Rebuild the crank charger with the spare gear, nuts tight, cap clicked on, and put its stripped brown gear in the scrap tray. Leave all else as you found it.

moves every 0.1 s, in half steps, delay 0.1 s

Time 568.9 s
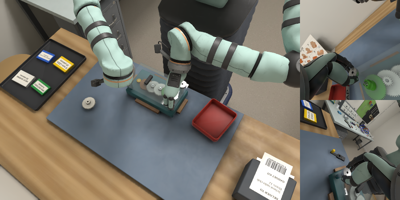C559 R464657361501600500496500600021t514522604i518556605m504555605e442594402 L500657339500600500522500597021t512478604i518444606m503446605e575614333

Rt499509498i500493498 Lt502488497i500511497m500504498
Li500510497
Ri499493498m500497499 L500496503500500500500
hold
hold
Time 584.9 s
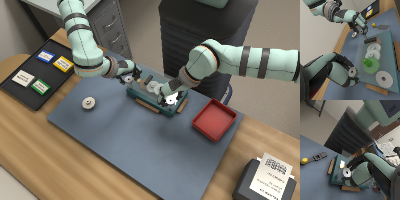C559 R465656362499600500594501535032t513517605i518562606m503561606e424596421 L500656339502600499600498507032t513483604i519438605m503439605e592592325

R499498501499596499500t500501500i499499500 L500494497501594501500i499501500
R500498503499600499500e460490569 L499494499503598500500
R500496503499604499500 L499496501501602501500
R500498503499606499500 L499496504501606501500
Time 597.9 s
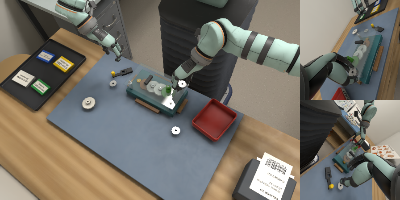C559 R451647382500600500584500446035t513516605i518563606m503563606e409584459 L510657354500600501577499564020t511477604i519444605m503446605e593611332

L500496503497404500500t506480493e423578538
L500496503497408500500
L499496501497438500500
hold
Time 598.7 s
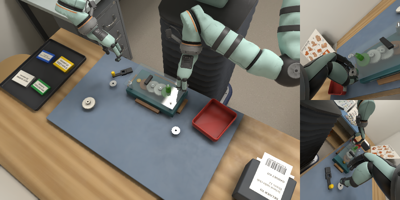C559 R451647382500600500584500446035t513516605i518563606m503563606e408584459 L510657355500600500523500597020t512478604i519444605m503447605e580627342

L500496503
hold
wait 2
L499496501t503487497i499510497m501503499
L499496501500506500500t501498500i500502500m500501500
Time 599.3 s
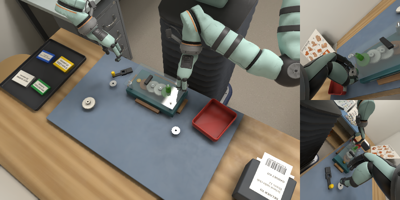C559 R451647382500600500584500446035t513516605i518563606m503563606e408584459 L510657355500600500523500597020t512478604i519444605m503446605e580627342

L500496500500538500500t500501500i500499500m500499500
L499496501500574500500t500501500i500498500m500498500
L500496503500596500500t500501500i500498500m500498500e568416448
L501498501500604500500t500502500i500497500m500498500
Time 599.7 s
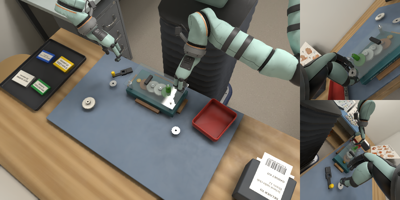C559 R451647382500600500584500446035t513516605i518563606m503563606e408584459 L510657355501600500565499576025t512480605i519442605m503444605e589616334

L503496500501608501500t500504500i500497500m500496500
L504496501501610501500t500504499
L504496501503608500500t500502500m500496500
L503496500503604500500
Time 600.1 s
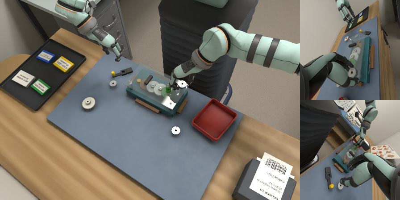C559 R451647382500600500584500446035t513516605i518563606m503563606e408584459 L510658355502600499600498503032t512484604i519439605m503440605e599598328

L500496500504598501500t500499500i499500500m501499500
L498496496503594500500
L498496496503594500500
L500494500503600500500
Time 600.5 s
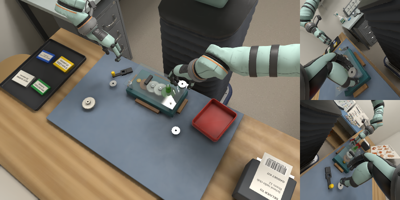C559 R451647382500600500584500446035t513516605i518563606m503563606e408584459 L510658354501600499576498435031t512483604i518439605m504439605e592586324

L500494503503606500500
L502496504503608500500
L500496503501608499500
L500496503500606497500
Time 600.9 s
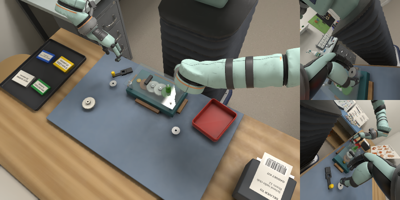C559 R451647382500600500584500446035t513516605i518563606m503563606e408584459 L510657354499600499495499400031t512483604i518439605m504439605e577591325

L500496503500606497500e406492513
L502496504500608497500
L503496503499608499500
L501496501499608499500
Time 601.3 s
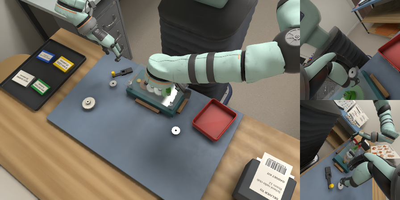C559 R450647382500600500584500446035t513516605i518563606m503563606e408584459 L510657355499600500431500428031t512483604i518439605m504439605e559589328

L501496501499590499500
L501498501500548497500
L503498500499516499500
hold
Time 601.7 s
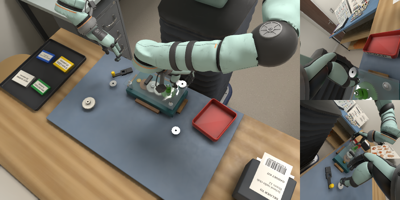C559 R450647382500600500584500446035t513516605i518563606m503563606e408584459 L510657355500600500407500463031t512483604i518439605m504439605e552588331

L504498501500500500500
hold
hold
L501496501t500495500i500506500m500505500
hold
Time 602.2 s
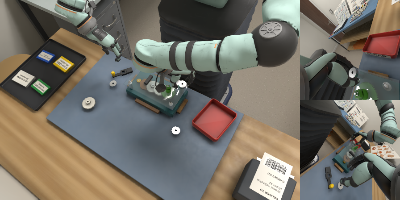C559 R451647382500600500584500446035t513516605i518563606m503563606e408584459 L510657355500600500407500463030t512482604i518440606m504440605e552588331

Li500506500m500505500
Lt500496500i500501499m500505500
Lt500501500i500503499m500501500
L503498500500492500500t501494499i500506498m500502499
L503498500500454500500t501488497i500510498m500503498
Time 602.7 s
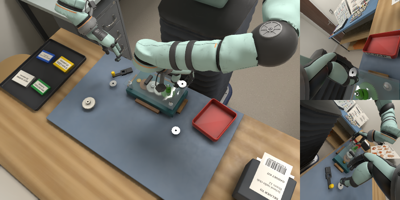C559 R451647382500600500584500446035t513516605i518563606m503563606e408584459 L510657355500600500408500462024t512479605i518442605m504444606e552588331

L501498501499414501500
L503498500500398503500i499509498m500503499
L503498500501394501500t502489497i499510497e573506481
L501498501501394501500t502488497i499511497m500504499
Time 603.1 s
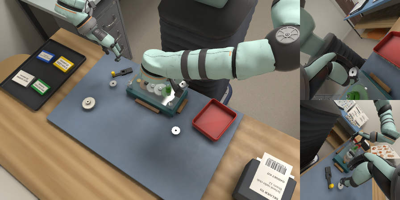C559 R451647382500600500584500446035t513516605i518563606m503563606e408584459 L510657355500600499449500414021t512478604i518444606m503445605e565590327

L501498501500394500500t503486496i499512497
L503498500500394500500t502485496
L503498500500394503500e585492494
L503498500500394503500
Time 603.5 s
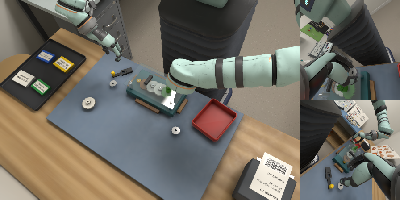C559 R451647382500600500584500446035t513516605i518563606m503563606e408584459 L510657355501600499528499404021t512478604i519444606m503445605e584589324

L503498500499394501500
L503500500499402501500
L503498503500410503500e538500506
L503498503501412501500
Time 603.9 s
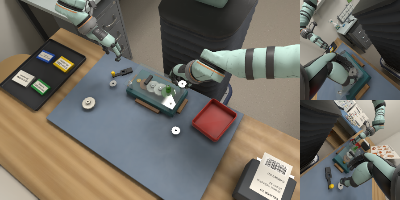C559 R451647382500600500584500446035t513516605i518563606m503563606e408584459 L510657355501600500591499459021t512477604i519444606m503445605e595585325

L501500501499408501500
L501500501497402500500
L501498501497394503500
L501498501497392503500
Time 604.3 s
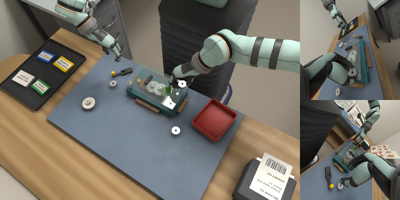C559 R451647382500600500584500446035t513516605i518563606m503563606e408584459 L510657355502600501598498522021t512477604i519444606m503445605e598600328

L500498500497392500500
L500498500497394500500
L501498501496398499500t503485495i498512496
L501498501496414499500e428564542
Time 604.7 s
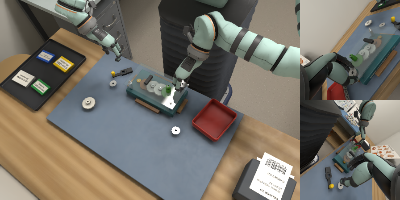C559 R451647382500600500584500446035t513516605i518563606m503563606e408584459 L510657355500600502550498587021t512478604i519444606m503445605e584619336

L500496503496454499500
L501496501
hold
hold
